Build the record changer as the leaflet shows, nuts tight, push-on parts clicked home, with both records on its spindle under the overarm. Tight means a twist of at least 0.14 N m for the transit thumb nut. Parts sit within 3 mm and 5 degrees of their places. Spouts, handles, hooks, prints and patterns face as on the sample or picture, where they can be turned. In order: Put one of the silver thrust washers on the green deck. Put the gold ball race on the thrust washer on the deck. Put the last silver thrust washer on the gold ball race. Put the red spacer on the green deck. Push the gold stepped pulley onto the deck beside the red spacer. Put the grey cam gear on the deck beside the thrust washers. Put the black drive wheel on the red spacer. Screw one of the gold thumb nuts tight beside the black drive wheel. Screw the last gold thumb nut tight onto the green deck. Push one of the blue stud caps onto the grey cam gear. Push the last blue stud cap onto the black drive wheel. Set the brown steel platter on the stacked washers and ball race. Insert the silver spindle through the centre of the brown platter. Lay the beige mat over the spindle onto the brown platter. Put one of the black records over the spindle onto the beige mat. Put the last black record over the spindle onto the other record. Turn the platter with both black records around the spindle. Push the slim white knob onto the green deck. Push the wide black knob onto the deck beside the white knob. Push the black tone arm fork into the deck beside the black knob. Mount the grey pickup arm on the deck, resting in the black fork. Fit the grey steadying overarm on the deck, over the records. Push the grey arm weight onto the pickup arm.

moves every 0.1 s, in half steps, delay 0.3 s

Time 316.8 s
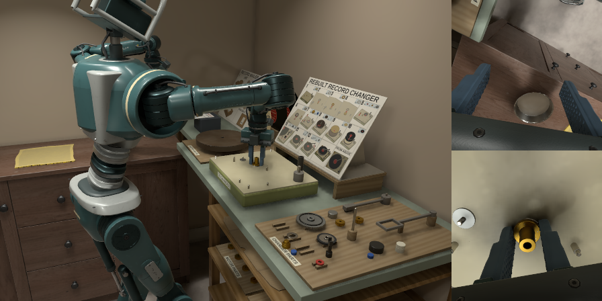C520 R529628569500600501593500464029e535547498 L424583638499600500421499439080e351544646

R502470488500498500500
R506450467500492500500
R513438438500486500500
R517448412500482500500e496474404
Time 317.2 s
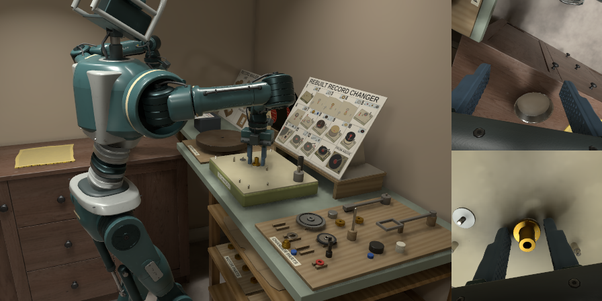C520 R529628568500600501593500464039e535547498 L424583638499600500421499439080e351544646

R518474394500478500500e491488391
R521494387498474501503
R522500384498474501500
R521500387500476500500
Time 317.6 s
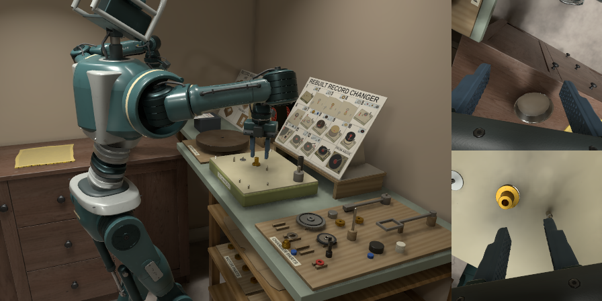C520 R531618559501600501596500470039e535542484 L423583638499600500421499439080e351544646

R521502385500476500500
R521502385498474501500
R521500385498474501500
R521500387498476501500
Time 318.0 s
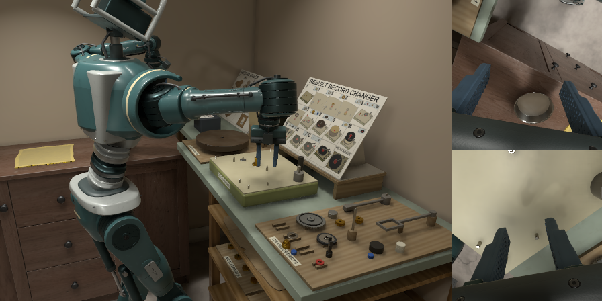C520 R536616533501600501599499490042e530544459 L424583638499600499421499439080e351544645

R521500387498476501500
R522500384500474500500
R522502384500474500500e418548435
R521512387497476499500e423548448
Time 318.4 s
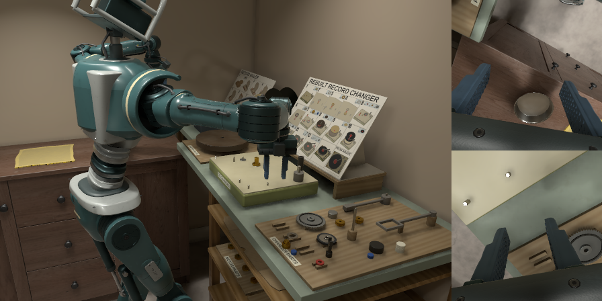C520 R539616512500600501600499506042e517552437 L424583638499600499421499439080e351544645

R520530394497476499500
R518548405498478501500
R515566424500482500500
R510564448500488500500
